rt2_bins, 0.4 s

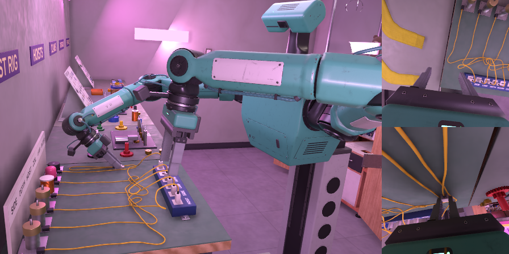R 602 -246 19, -67 17 -72, -24 -97 0, 16. L 584 259 219, 15 -2 -99, -11 -99 1, 70. Base. Camera 811 878 480, -39 -88 -26, -92 39 6

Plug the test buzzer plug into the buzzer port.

0 128 128 134 128 128 128 255 128 128 128 128 128 128 93 128 128 128
